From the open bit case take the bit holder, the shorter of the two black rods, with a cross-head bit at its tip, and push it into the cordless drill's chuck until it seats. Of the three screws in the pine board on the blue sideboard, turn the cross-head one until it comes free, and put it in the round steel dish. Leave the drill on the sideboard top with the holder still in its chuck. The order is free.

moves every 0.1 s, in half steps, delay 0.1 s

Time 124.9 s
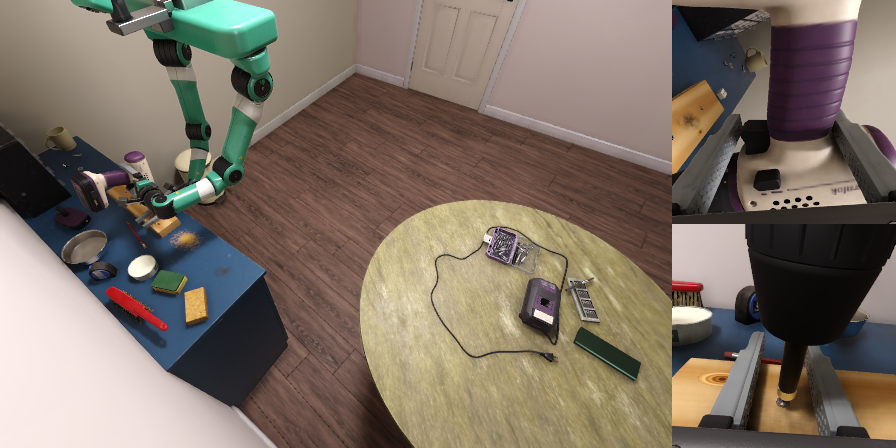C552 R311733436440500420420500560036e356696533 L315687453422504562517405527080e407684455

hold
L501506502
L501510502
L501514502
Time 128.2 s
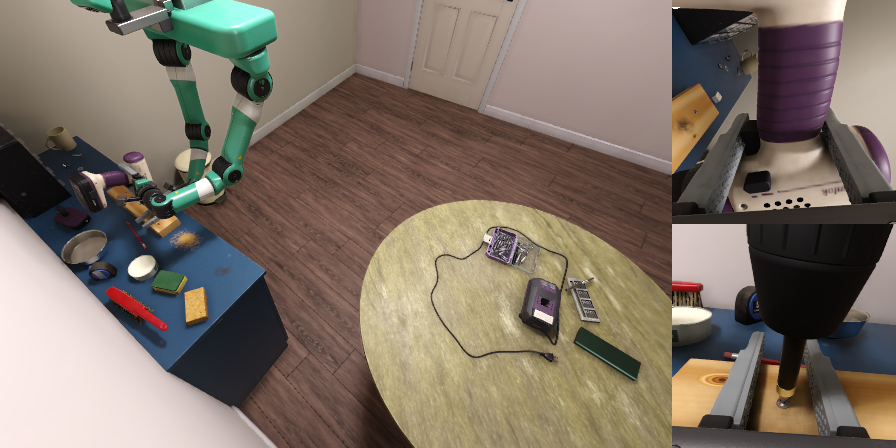C552 R311733435440500420420500560036e356696532 L314685453422501563519405526064e407683455

hold
hold
L508534504495500494500
hold
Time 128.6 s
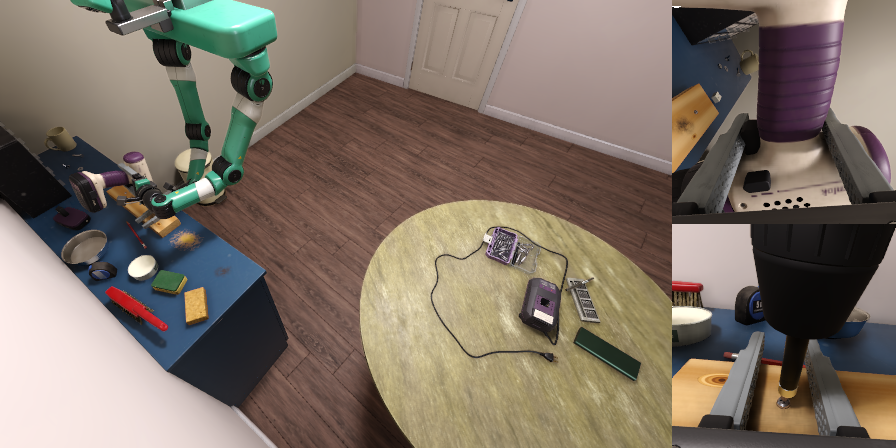C552 R311733436440500420420500560036e356696532 L314685453422501563519405526064e407683455

L507532502494498492500
L508534504494498492500
L508532504494498492500
L507532502
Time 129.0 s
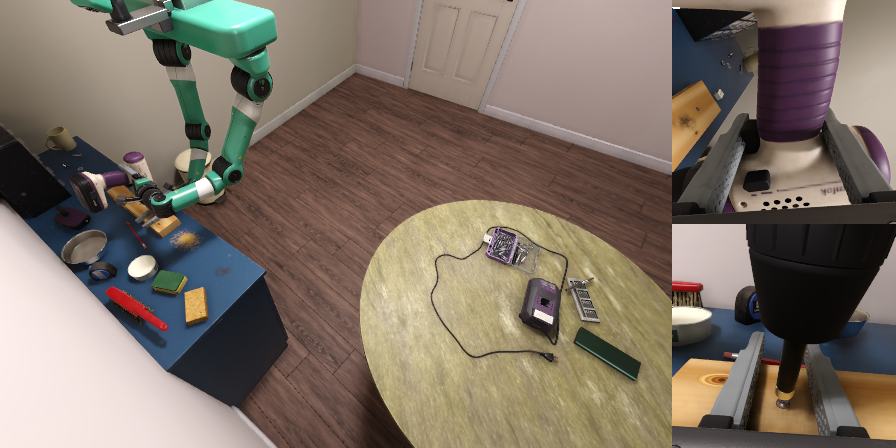C552 R311733436440500420420500560036e356696532 L314685453422503563517405527065e407683455

hold
hold
hold
hold
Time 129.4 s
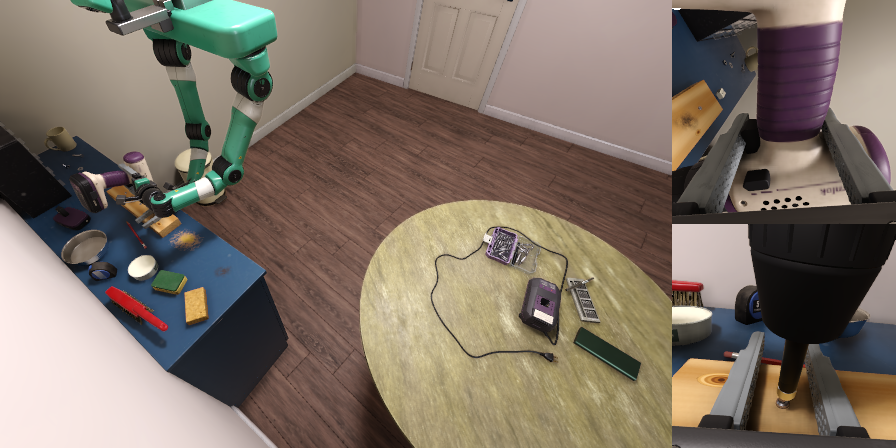C552 R311733436440500420420500560036e356696533 L315685453422505562517405528065e407683455

hold
hold
hold
hold
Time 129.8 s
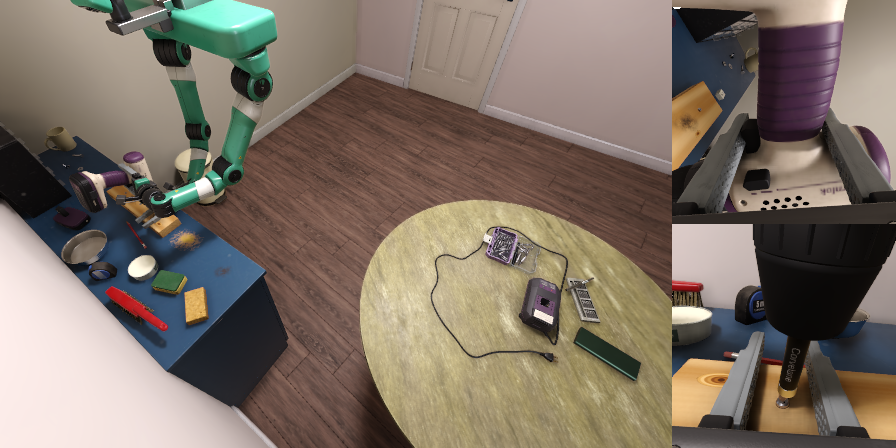C552 R311733436440500420420500560036e356696533 L315685453422505563516405527064e407683455

hold
hold
hold
hold
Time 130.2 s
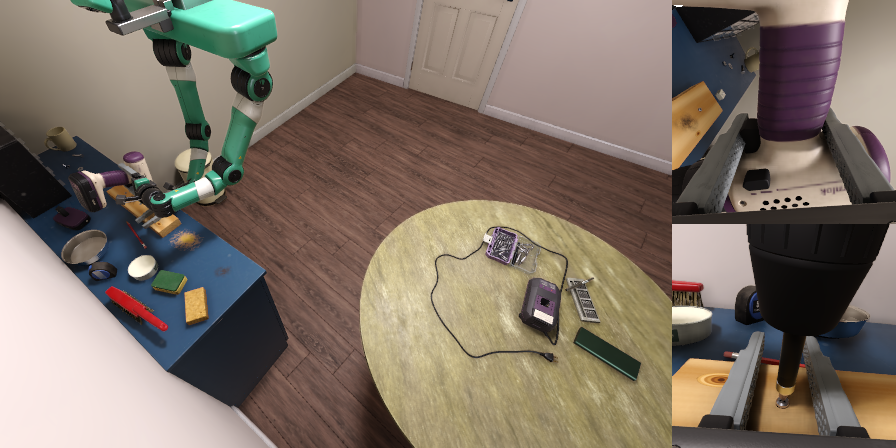C552 R311733436440500420420500560036e356696533 L315685453422505563516405528064e407683455

hold
hold
hold
hold
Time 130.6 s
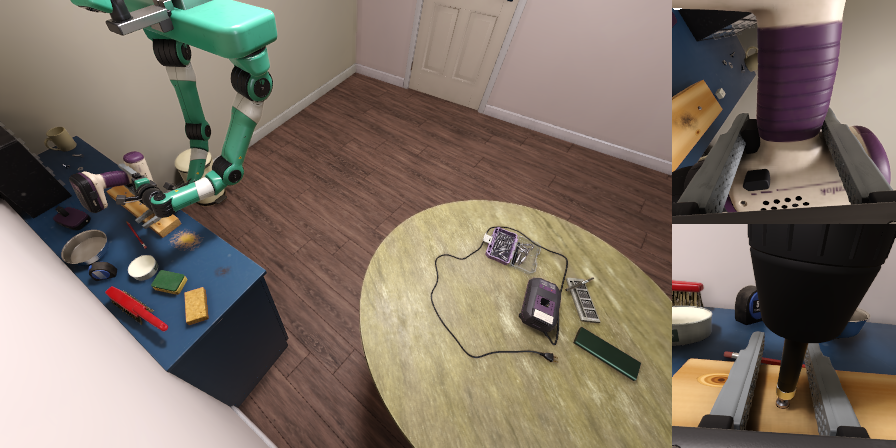C552 R311733436440500420420500560036e356696533 L314685453422504562517405527065e407683455

hold
hold
hold
hold
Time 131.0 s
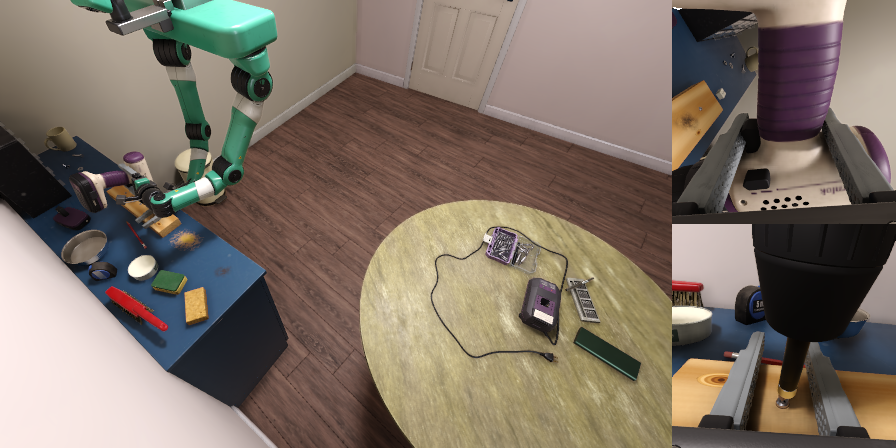C552 R311733436440500420420500560036e356696533 L315685453422505562516405528065e407683455

hold
hold
hold
hold
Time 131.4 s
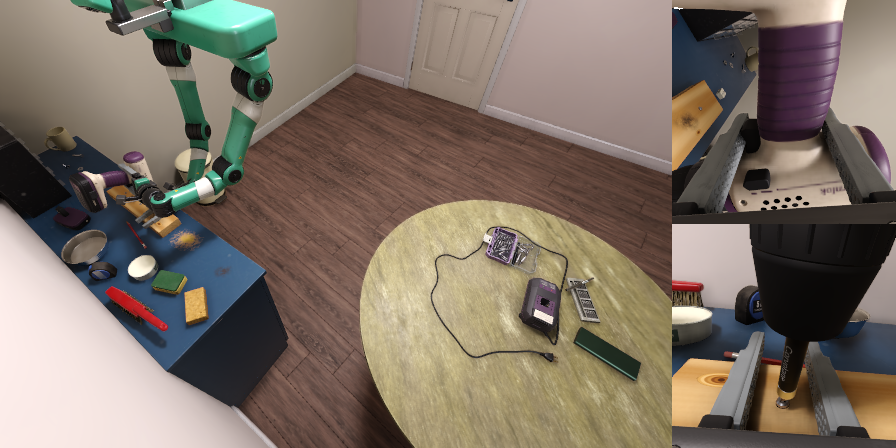C552 R311733436440500420420500560036e356696533 L315685453422505563516405528064e407683455

hold
hold
hold
hold
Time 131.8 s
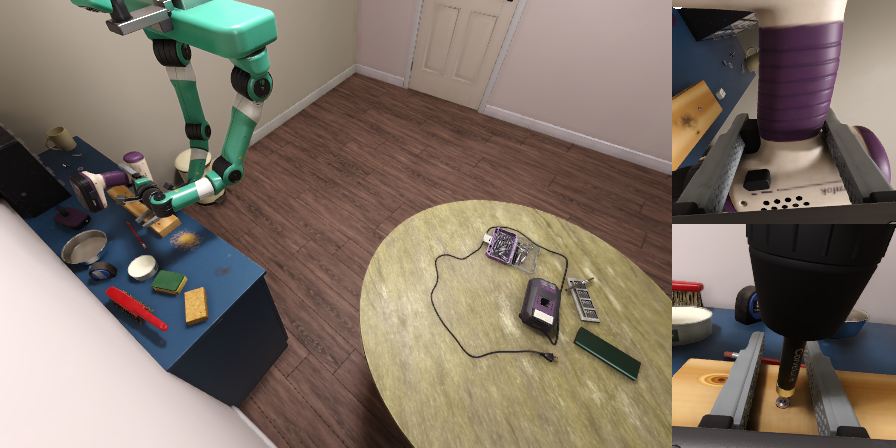C552 R311733436440500420420500560036e356696533 L315685453422505563516405528064e407683455

hold
hold
hold
hold
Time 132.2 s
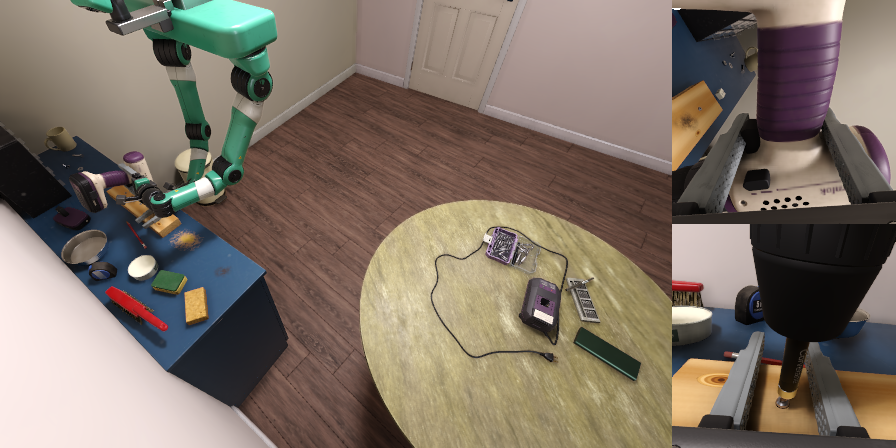C552 R311733436440500420420500560036e356696533 L315685453422505563516405527064e407683455

hold
hold
hold
hold
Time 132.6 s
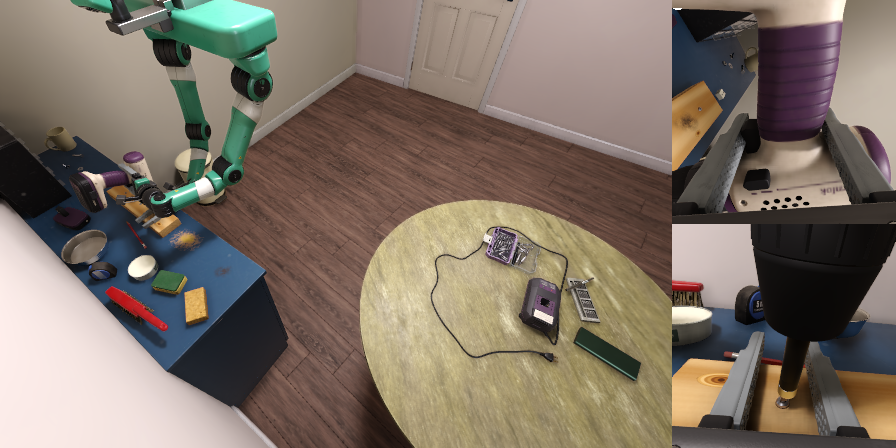C552 R311733436440500420420500560036e356696533 L315685453422505563516405528064e407683455

hold
hold
hold
hold
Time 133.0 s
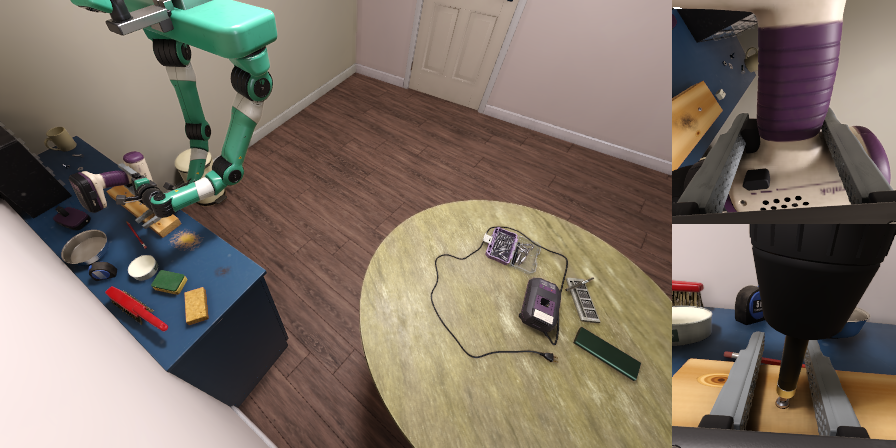C552 R311733436440500420420500560036e356696533 L315685453422505562516405527065e407683455

hold
hold
hold
hold
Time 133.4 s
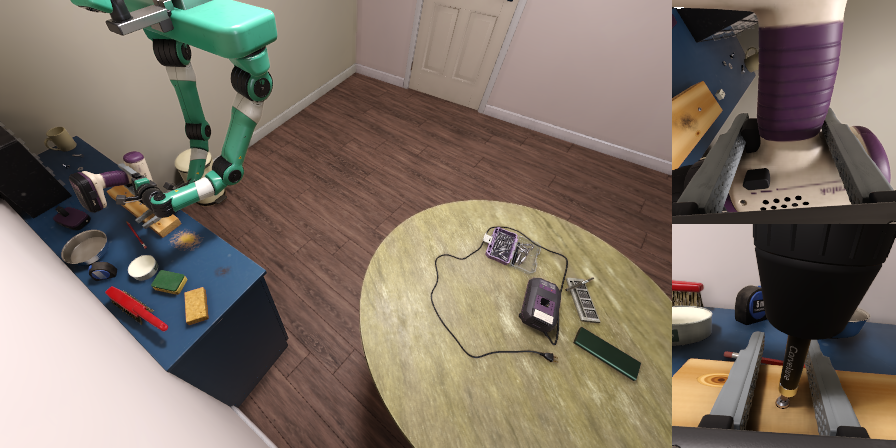C552 R311733436440500420420500560036e356696533 L315685453422505563516405528065e407683455

hold
hold
hold
hold
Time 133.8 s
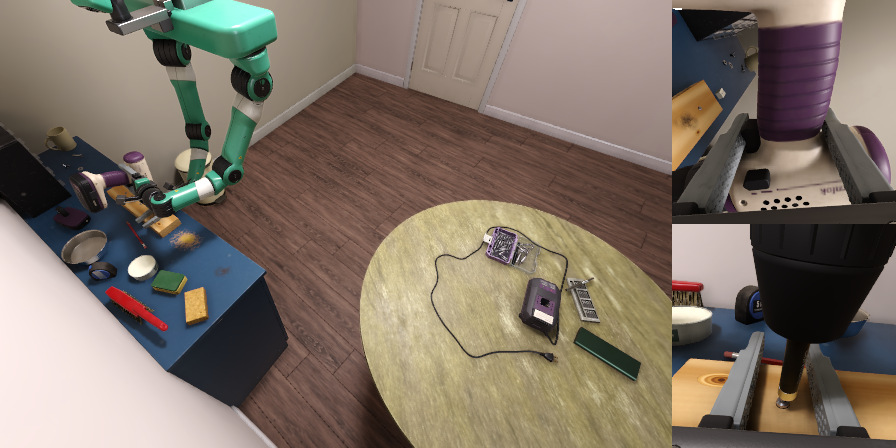C552 R311733436440500420420500560036e356696533 L315685453422505563516405527064e407683455

hold
hold
hold
hold
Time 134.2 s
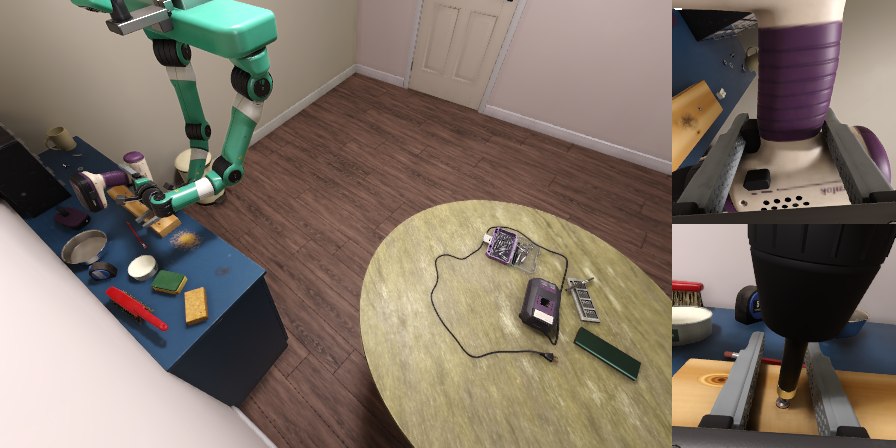C552 R311733436440500420420500560036e356696533 L315685453422505562516405528065e407683455

hold
hold
hold
L507532505496500495500
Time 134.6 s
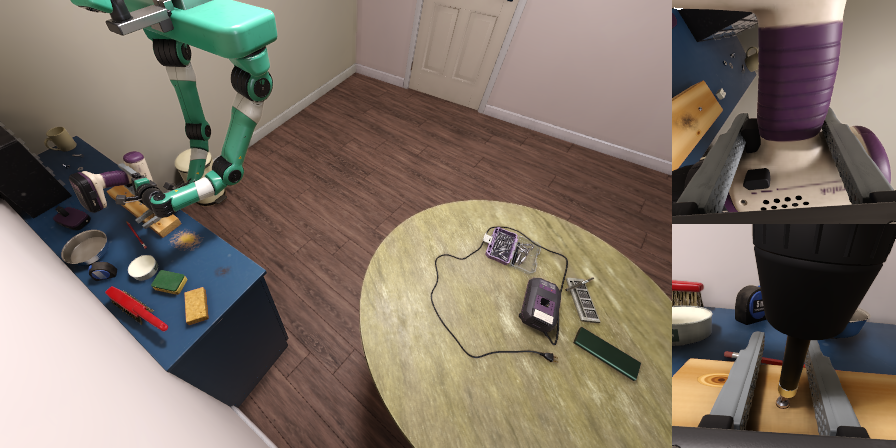C552 R311733436440500420420500560036e356696533 L315685453422505563516405528064e407683455

hold
L507534505495500494500
L508532504
L508534504495498494500
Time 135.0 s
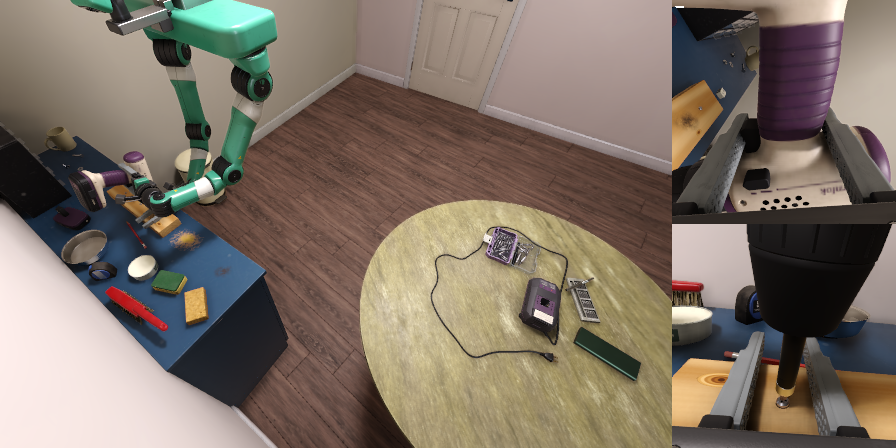C552 R311733436440500420420500560036e356696533 L315685453423506563516405528064e407683455

hold
hold
hold
hold
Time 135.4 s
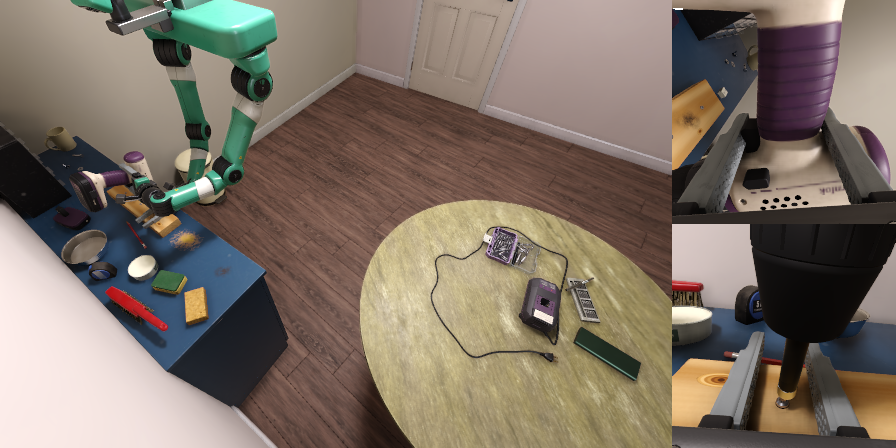C552 R311733436440500420420500560036e356696533 L315685453422506563515406529064e407683455

hold
hold
hold
hold
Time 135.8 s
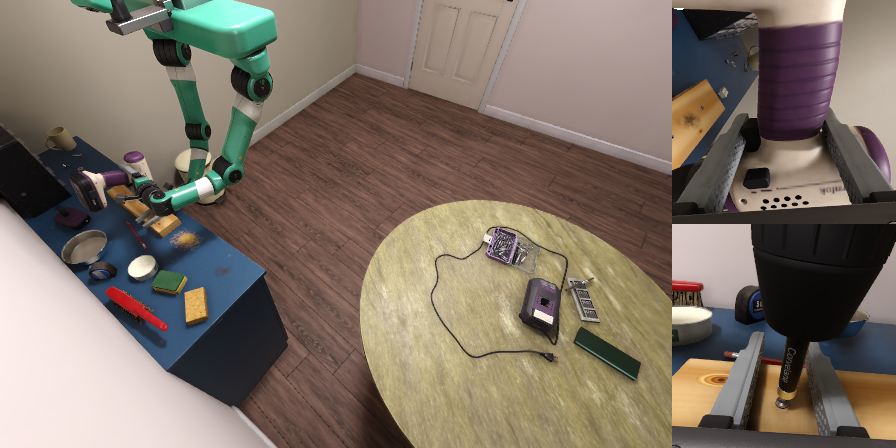C552 R311733436440500420420500560036e356696533 L315685453422507563515405529065e407683455

hold
hold
hold
hold
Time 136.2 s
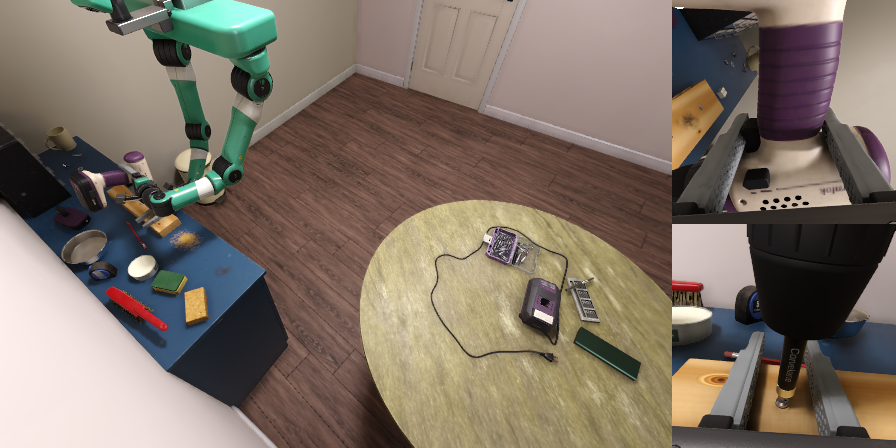C552 R311733436440500420420500560036e356696533 L315685454422506563515405528065e407683455

hold
hold
hold
hold
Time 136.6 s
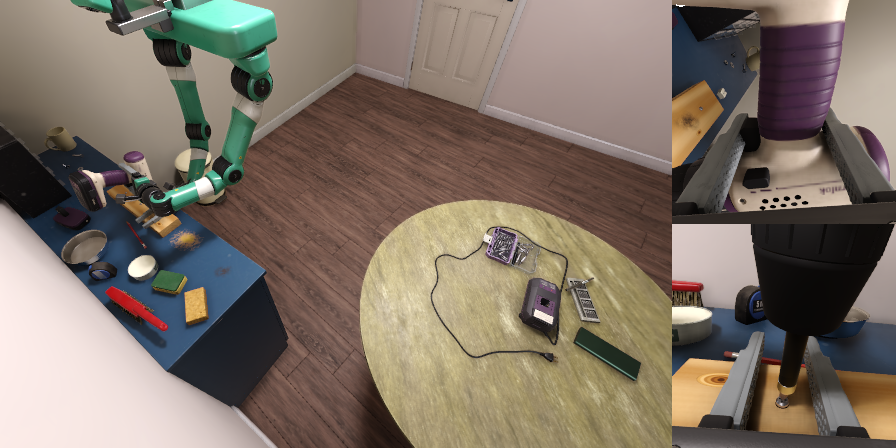C552 R311733436440500420420500560036e356696533 L315685454422507563515405529065e407683455

hold
hold
hold
hold
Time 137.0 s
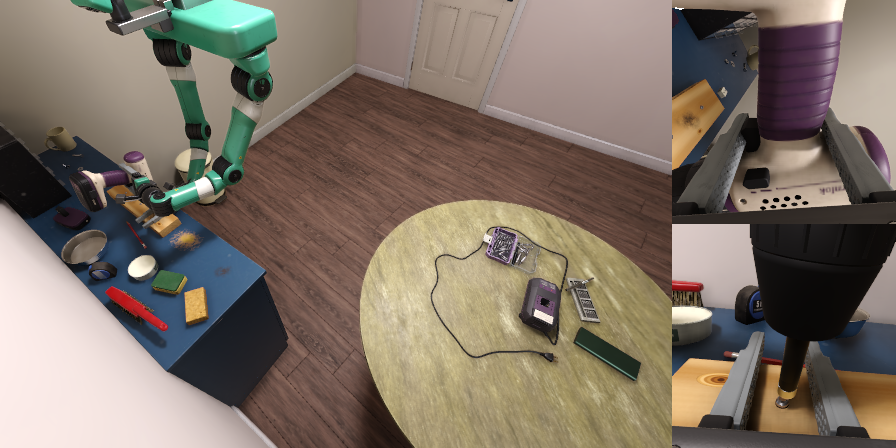C552 R311733436440500420420500560036e356696533 L315685453422506563516405529065e407683455

hold
hold
hold
hold
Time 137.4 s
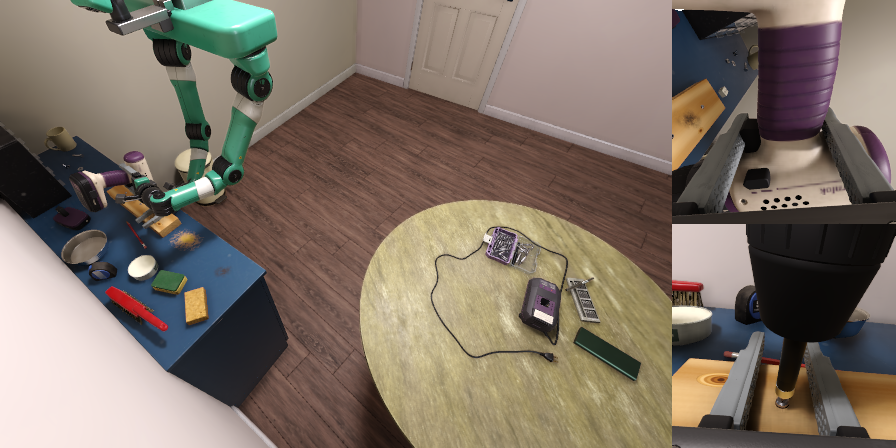C552 R311733436440500420420500560036e356696533 L315685453422507563515405529064e407683455

hold
hold
hold
hold
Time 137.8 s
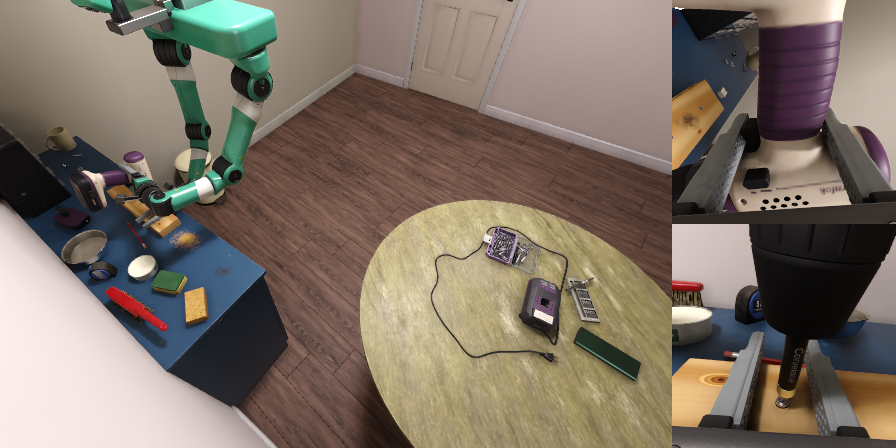C552 R311733436440500420420500560036e356696533 L315685454422506563515405528065e407683455

hold
L507532505
hold
hold
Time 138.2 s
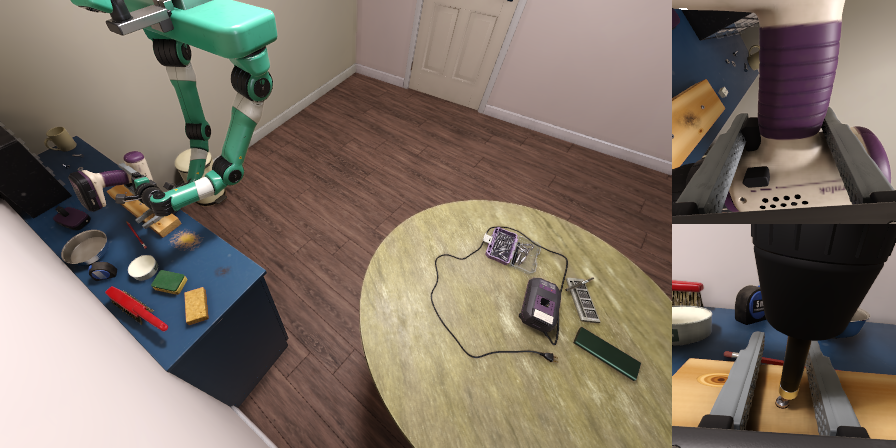C552 R311733436440500420420500560036e356696533 L315685453422507563515405529065e407683455

hold
hold
hold
hold
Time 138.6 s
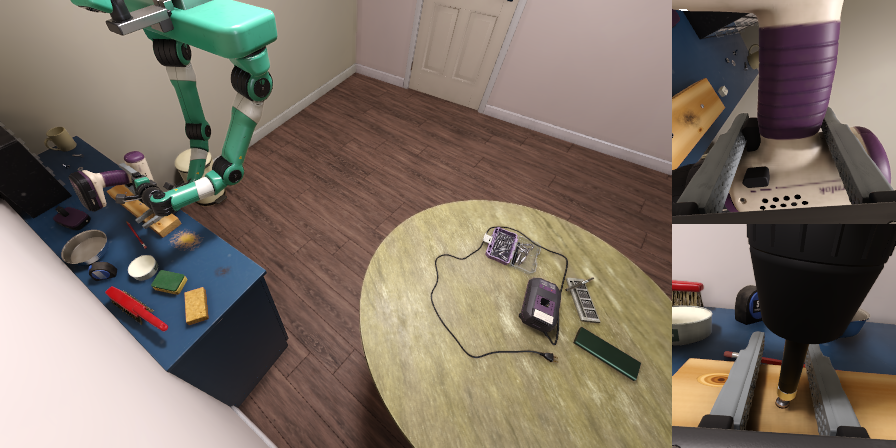C552 R311733436440500420420500560036e356696533 L315685453422506563515405529065e407683455

hold
hold
hold
hold
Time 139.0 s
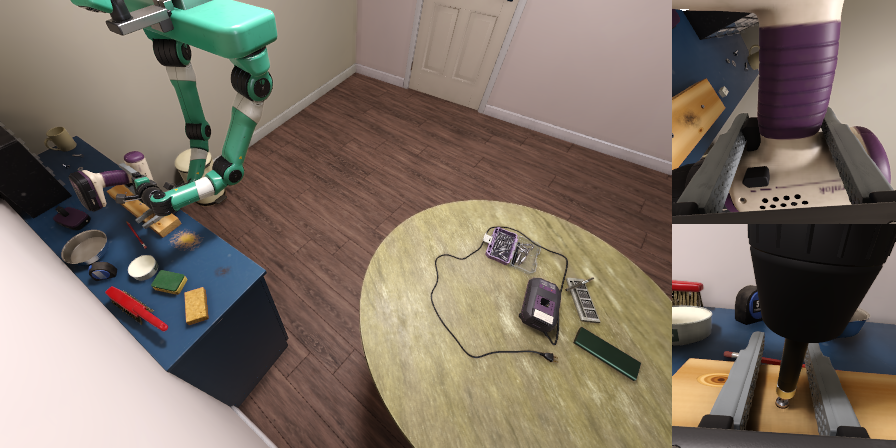C552 R311733436440500420420500560036e356696533 L315685453422507562515406529065e407684455

hold
hold
hold
hold
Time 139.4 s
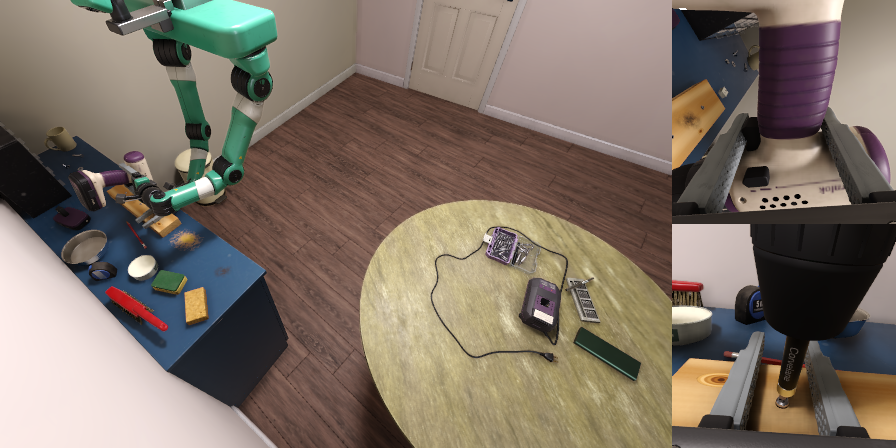C552 R311733436440500420420500560036e356696533 L315685454422507563515405529065e407683455

hold
hold
hold
hold
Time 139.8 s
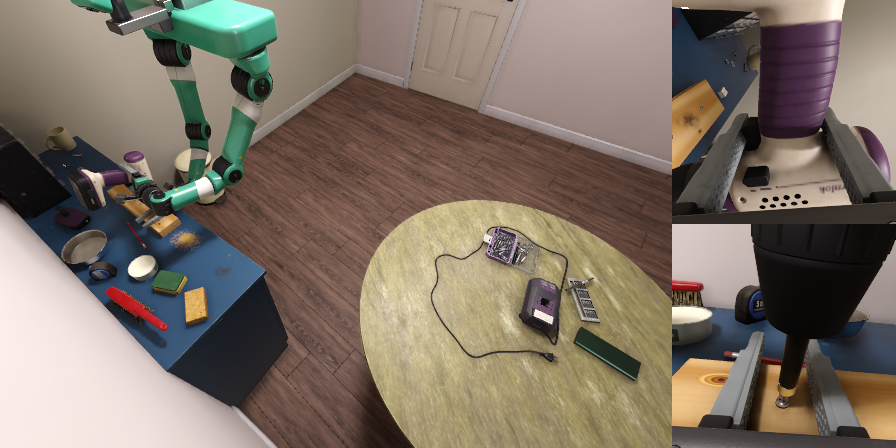C552 R311733436440500420420500560036e356696533 L315685454422507563515405529065e407683455

hold
hold
hold
hold
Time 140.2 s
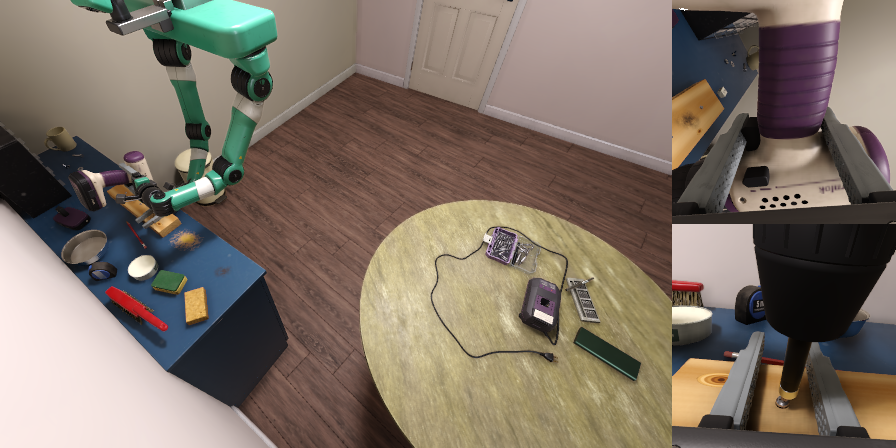C552 R311733436440500420420500560036e356696533 L315685453422507563515406529065e407683455

hold
L507532502
L508532501495498494500
hold
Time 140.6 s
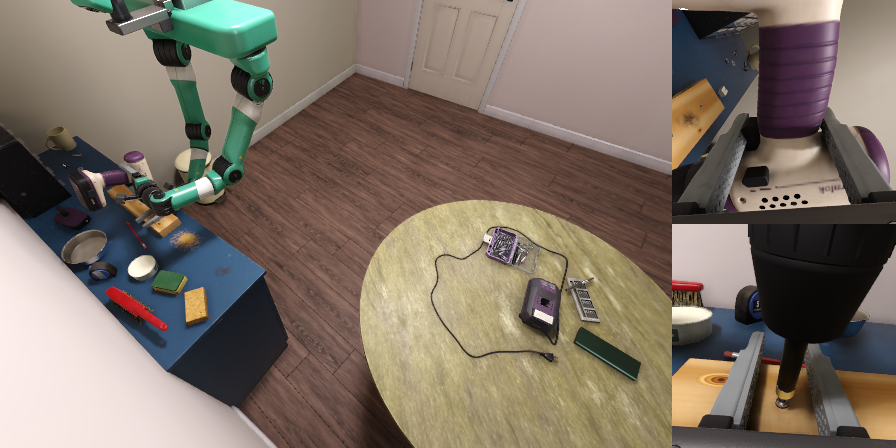C552 R311733436440500420420500560036e356696533 L315685454422506563515405529064e407683455

L508532501
L510532503495500494500
hold
hold
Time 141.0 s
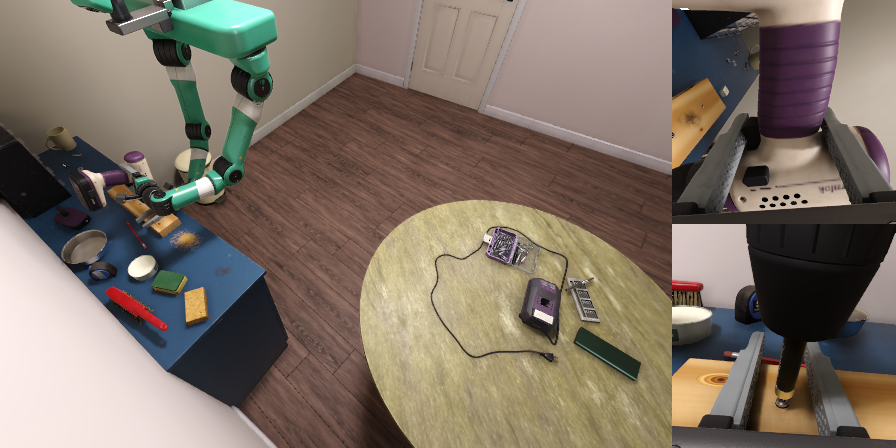C552 R311733436440500420420500560036e356696533 L315685453422508562514406529064e407684455

hold
L507532502
hold
hold
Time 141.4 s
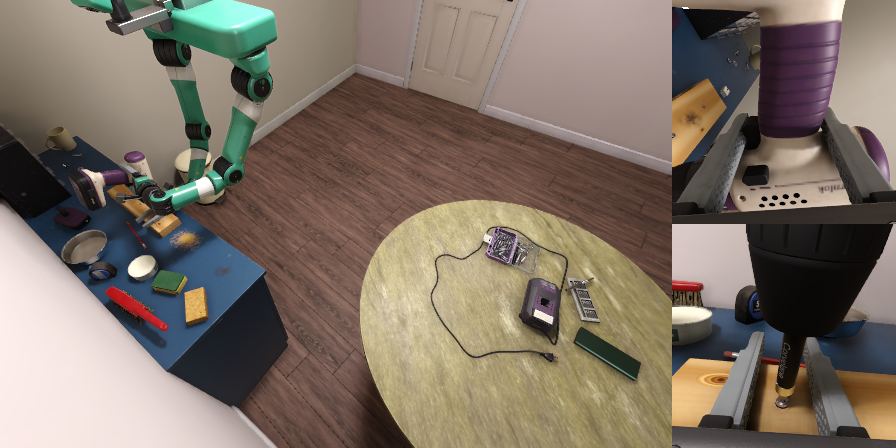C552 R311733436440500420420500560036e356696533 L316685453422508563514406530064e407684455

hold
hold
hold
hold
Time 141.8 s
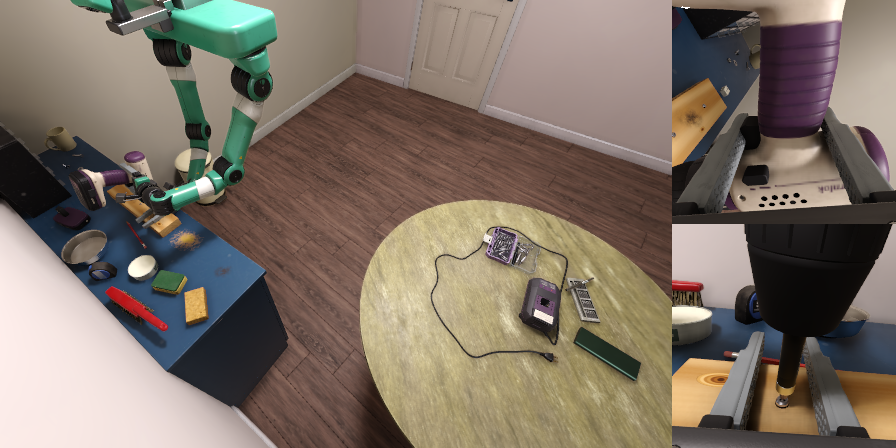C552 R311733436440500420420500560036e356696533 L316685453422508563514406530064e407684455

hold
hold
hold
hold
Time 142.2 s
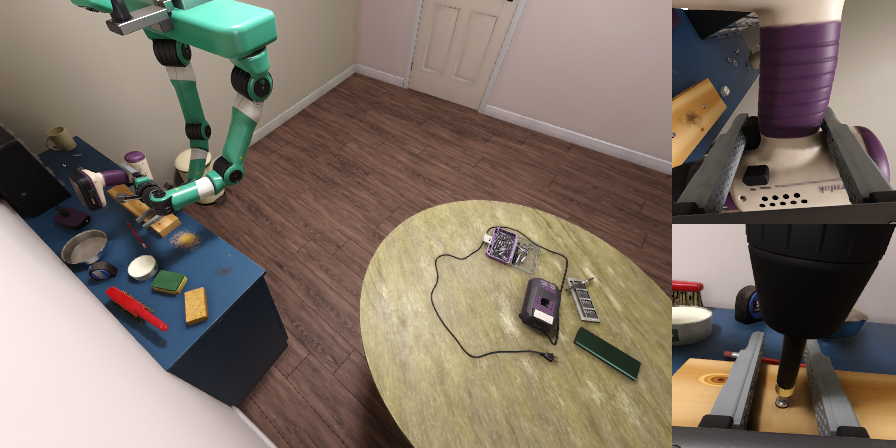C552 R311733436440500420420500560036e356696533 L316685453422508563514406530065e407684455

hold
hold
hold
hold
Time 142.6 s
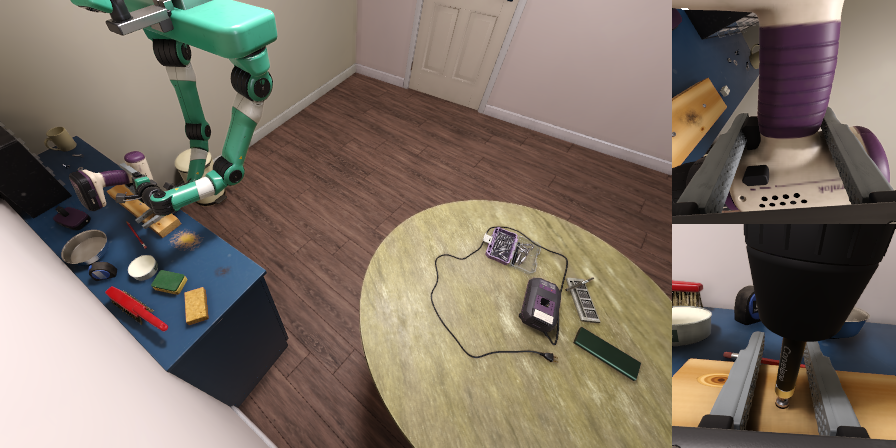C552 R311733436440500420420500560036e356696533 L316685453422508563514406530064e408684455

hold
hold
hold
hold
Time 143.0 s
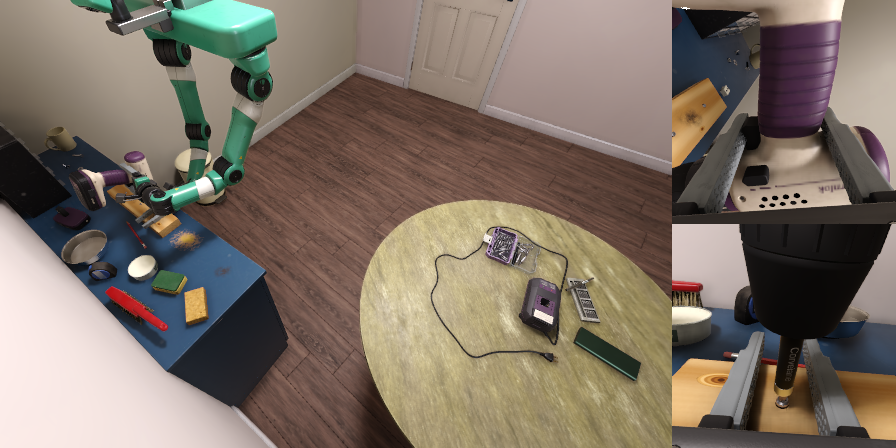C552 R311733436440500420420500560036e356696532 L316685453422508563514406530065e408684455

hold
hold
hold
hold
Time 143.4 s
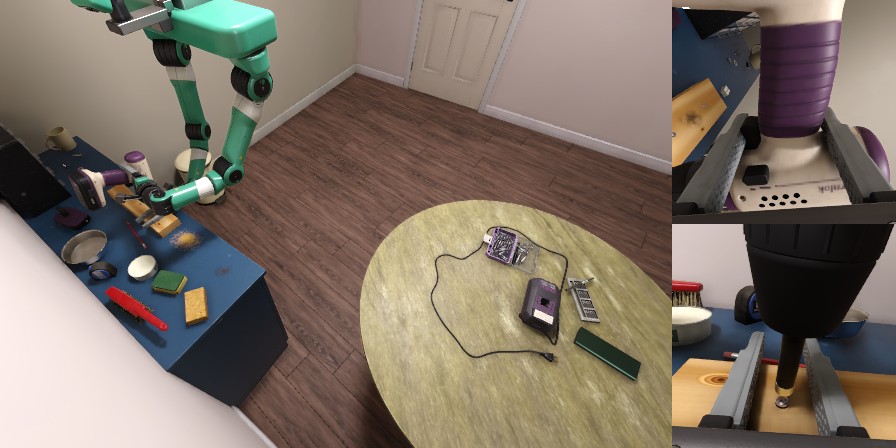C552 R311733436440500420420500560036e356696532 L316685453422508563514406530064e407684455

hold
hold
hold
hold
